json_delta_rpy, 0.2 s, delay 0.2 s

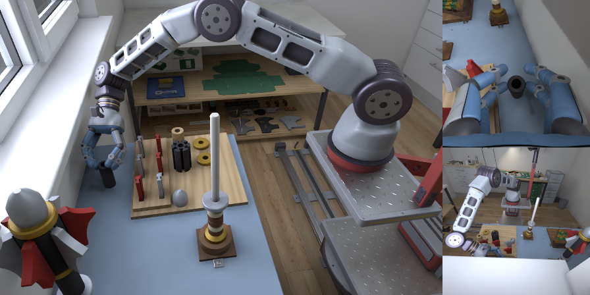R 1001 -63 110, 14 78 -61, 98 -18 -1, 26, tips 18 -21 146, 18 21 146, -18 23 146, -18 -23 146. Base. Camera 790 617 686, -13 -77 -63, -99 16 1

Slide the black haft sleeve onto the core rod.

{"arm": {"position": {"x": 0.2, "y": -0.1, "z": 1.9}, "grip": 0.24}}
